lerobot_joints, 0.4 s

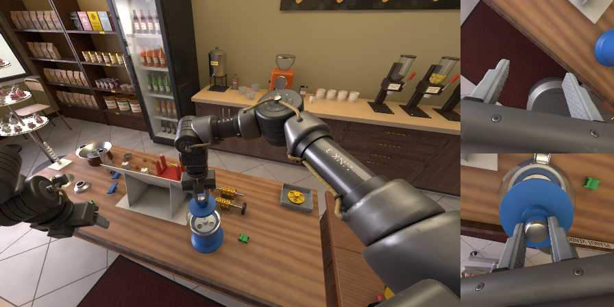R joints 98 4 -113 76 -70 13 -4, 571 -65 279, 0 0 -100, -22 -98 0, 28. L joints 104 42 -107 120 -72 -11 -24, 524 259 342, 31 -5 -95, -18 -98 0, 70. Torso joints 887. Base. Camera 132 -27 816, 75 -25 -61, -32 -95 0
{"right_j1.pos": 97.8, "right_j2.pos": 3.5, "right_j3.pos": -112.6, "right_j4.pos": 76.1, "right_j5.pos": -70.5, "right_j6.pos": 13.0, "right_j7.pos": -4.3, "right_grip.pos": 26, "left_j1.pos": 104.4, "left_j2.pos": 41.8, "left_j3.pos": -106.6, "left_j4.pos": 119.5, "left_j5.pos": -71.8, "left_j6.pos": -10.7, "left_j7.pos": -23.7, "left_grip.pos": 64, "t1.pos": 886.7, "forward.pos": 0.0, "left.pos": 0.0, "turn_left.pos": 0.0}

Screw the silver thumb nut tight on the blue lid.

{"right_j1.pos": 97.3, "right_j2.pos": 3.7, "right_j3.pos": -111.6, "right_j4.pos": 75.8, "right_j5.pos": -71.3, "right_j6.pos": 12.2, "right_j7.pos": 46.6, "right_grip.pos": 11, "left_j1.pos": 104.5, "left_j2.pos": 41.7, "left_j3.pos": -106.6, "left_j4.pos": 119.4, "left_j5.pos": -71.8, "left_j6.pos": -10.6, "left_j7.pos": -23.8, "left_grip.pos": 64, "t1.pos": 886.5, "forward.pos": 0.1, "left.pos": 0.0, "turn_left.pos": 0.0}
